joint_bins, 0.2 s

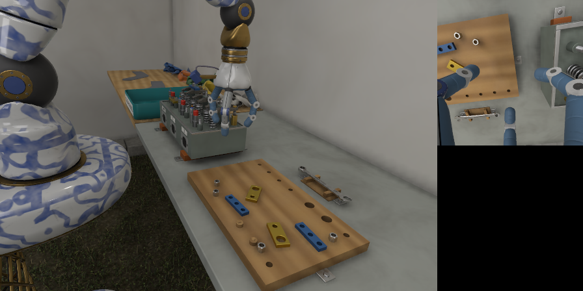R joints 1 19 -1 111 1 50 -53, 474 -10 129, 0 1 -100, 63 78 0, 83, tips 0 -56 146, 40 23 146, -40 23 146. Torso joints 514. Base. Camera 163 -577 354, 41 82 -41, 90 -43 4

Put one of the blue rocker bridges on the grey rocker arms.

132 130 122 134 130 121 136 115 128 132 128 123 125 121 133 125 121 128 128 128 128
